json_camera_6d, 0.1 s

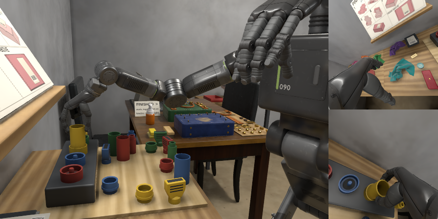R -307 66 886, -2 97 22, -100 -1 -6, 48, tips 14 14 125, 24 77 126, 6 77 125, -10 43 56, -22 42 51. L 161 -58 396, -2 97 22, 84 -11 54, 96, tips 15 12 123, 21 -106 124, 4 -106 125, -13 -107 122, -28 -104 102. Base. Camera 434, 2 -97 -22
{"right": {"position": [-0.307, 0.066, 0.886], "rotation": [0.055, 0.224, -0.973, -0.998, -0.008, -0.059], "gripper": 0.048, "thumb": [0.014, 0.014, 0.125], "index": [0.024, 0.077, 0.126], "middle": [0.006, 0.077, 0.125], "ring": [-0.010, 0.043, 0.056], "little": [-0.022, 0.042, 0.051]}, "left": {"position": [0.161, -0.058, 0.396], "rotation": [-0.545, -0.198, 0.815, 0.838, -0.106, 0.535], "gripper": 0.096, "thumb": [0.015, 0.012, 0.123], "index": [0.021, -0.106, 0.124], "middle": [0.004, -0.106, 0.125], "ring": [-0.013, -0.107, 0.122], "little": [-0.028, -0.104, 0.102]}, "base": [0.000, 0.000, 0.000]}

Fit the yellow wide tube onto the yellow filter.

{"right": {"position": [-0.306, 0.063, 0.885], "rotation": [0.056, 0.224, -0.973, -0.998, -0.008, -0.059], "gripper": 0.051, "thumb": [0.014, 0.012, 0.124], "index": [0.024, 0.080, 0.126], "middle": [0.006, 0.079, 0.125], "ring": [-0.010, 0.044, 0.056], "little": [-0.022, 0.042, 0.051]}, "left": {"position": [0.161, -0.058, 0.396], "rotation": [-0.545, -0.198, 0.815, 0.838, -0.104, 0.535], "gripper": 0.096, "thumb": [0.015, 0.012, 0.123], "index": [0.021, -0.106, 0.124], "middle": [0.004, -0.106, 0.125], "ring": [-0.013, -0.107, 0.122], "little": [-0.028, -0.104, 0.102]}, "base": [0.000, 0.000, 0.000]}
